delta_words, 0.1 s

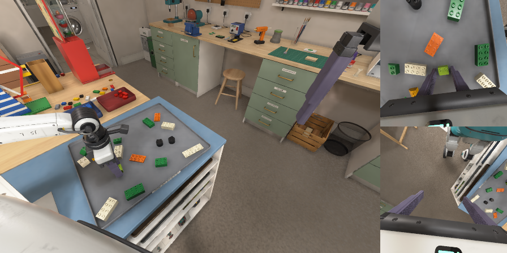R 269 179 183, 0 100 0, -94 0 34, 128. L -288 543 306, 0 100 0, 50 0 -87, 45. Base. Head 20 45. Camera 1367, 0 71 71, 100 0 0

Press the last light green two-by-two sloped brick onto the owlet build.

R right 0 L right 0 tipaway 0 close 40 B500500500 E499500
